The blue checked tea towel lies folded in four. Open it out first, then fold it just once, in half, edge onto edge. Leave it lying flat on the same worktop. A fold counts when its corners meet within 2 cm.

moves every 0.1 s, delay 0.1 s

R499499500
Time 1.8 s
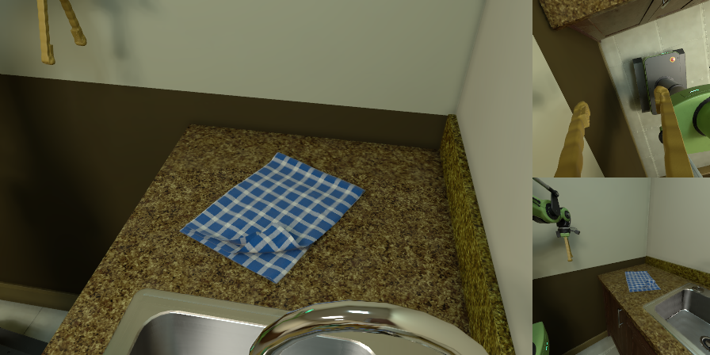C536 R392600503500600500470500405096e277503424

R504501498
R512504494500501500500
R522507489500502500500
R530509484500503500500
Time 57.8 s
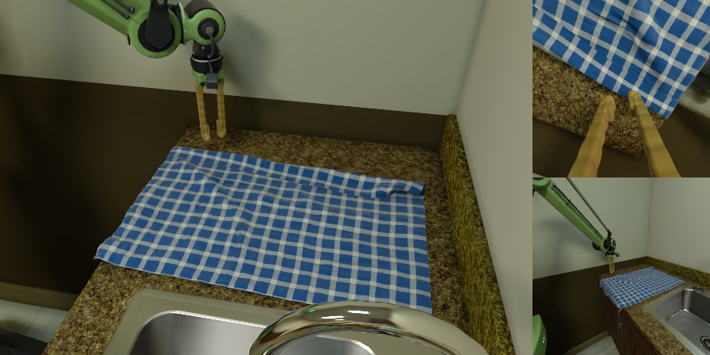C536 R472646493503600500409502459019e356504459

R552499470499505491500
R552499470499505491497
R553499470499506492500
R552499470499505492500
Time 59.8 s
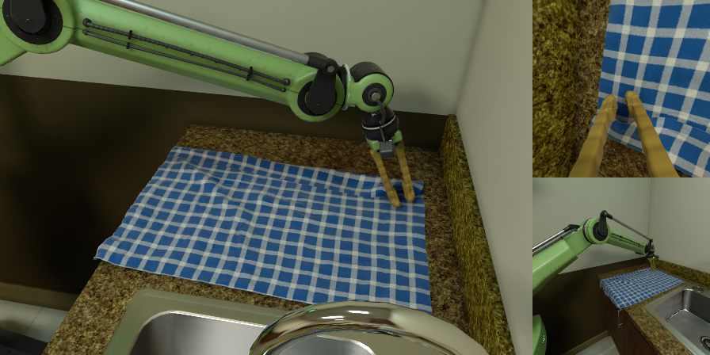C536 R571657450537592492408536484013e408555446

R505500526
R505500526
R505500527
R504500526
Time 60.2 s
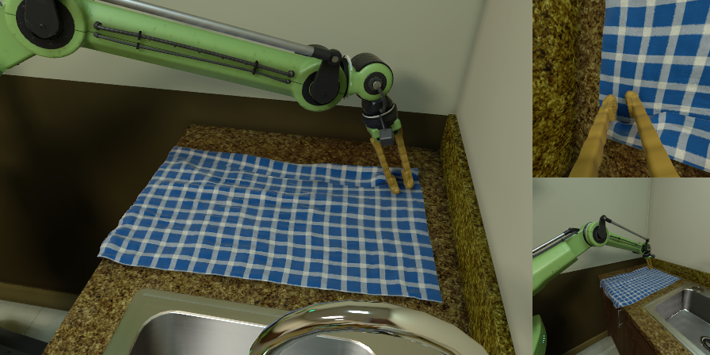C536 R573657461537592492408536483013e409559451

R504500525
R502500525
R496500521500498502500
R489501517500495504500
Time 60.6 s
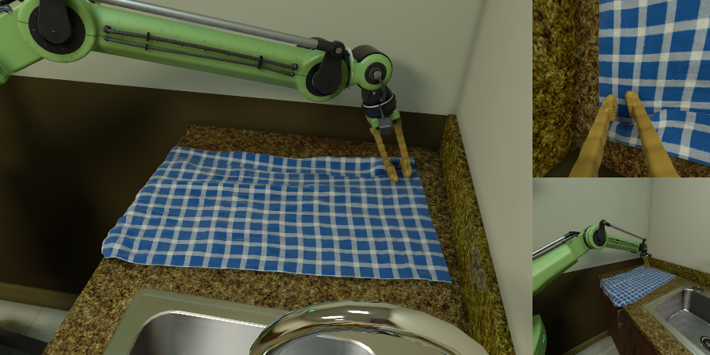C536 R574657471537592492408535483012e410563456

R483501512500493506500
R478500509499491508500
R479500506499492508500
R482500505499493506500
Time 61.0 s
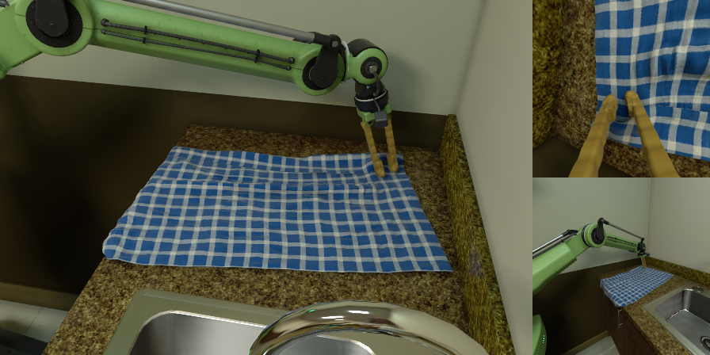C536 R567657475529596494408526472013e409561457

R489500502
hold
R500499500500500501500
hold
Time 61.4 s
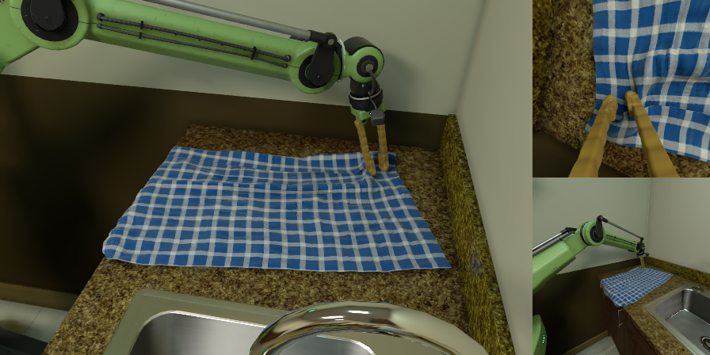C536 R563657476525597495408522468013e408558458

hold
hold
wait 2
R503495504503503497500
R505491508506505495500
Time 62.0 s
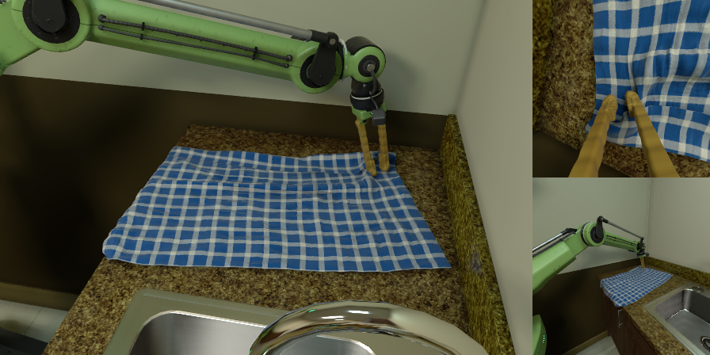C536 R564657476525597495408522469013e408559458

R504492515509505493500
R503496522510505493500
R502497525508505494500
R501498525506504495500
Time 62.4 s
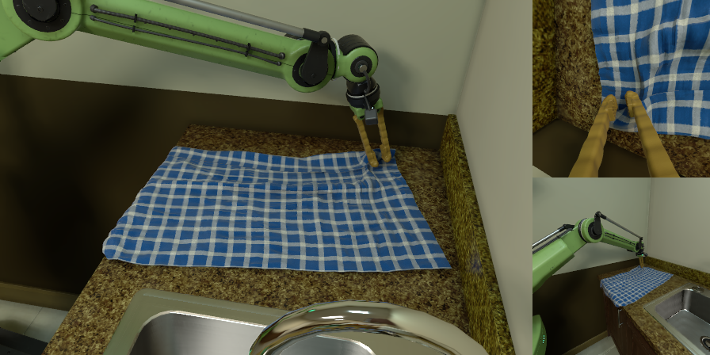C536 R565655483534594505408534480013e406554458

R500498524
R500498523502500499500
R500499521
R499499515
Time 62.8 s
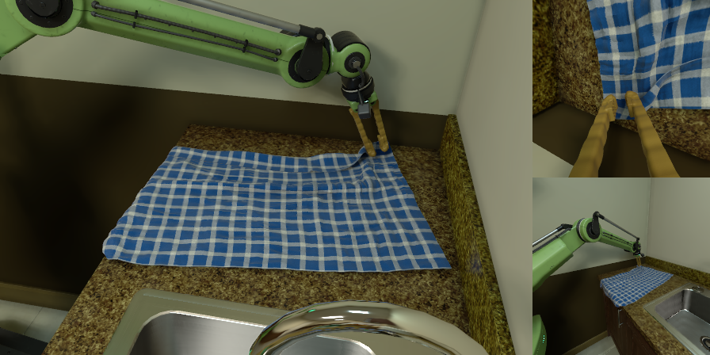C536 R566655494538592508409538484013e405554461

R499499509
hold
R498497504
hold
